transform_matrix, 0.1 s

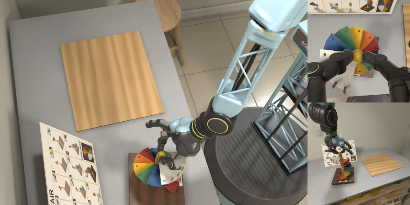R 694 0 283, 45 -18 -87, -32 -95 3, 13, tips 0 -21 175, 30 95 176, 0 15 177, -30 95 176. Camera 987 345 1433, -27 -39 -88, -88 47 6
matrix: 0.834 -0.318 0.451 0.694 -0.265 -0.948 -0.178 0.000 0.484 0.029 -0.874 0.283; gripper: 0.013; thumb: 0.000 -0.021 0.175; index: 0.030 0.095 0.176; middle: 0.000 0.015 0.177; ring: -0.030 0.095 0.176

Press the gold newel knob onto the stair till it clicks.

matrix: 0.836 -0.319 0.446 0.693 -0.267 -0.947 -0.178 -0.001 0.480 0.030 -0.877 0.286; gripper: 0.000; thumb: 0.000 -0.001 0.167; middle: 0.000 -0.015 0.162
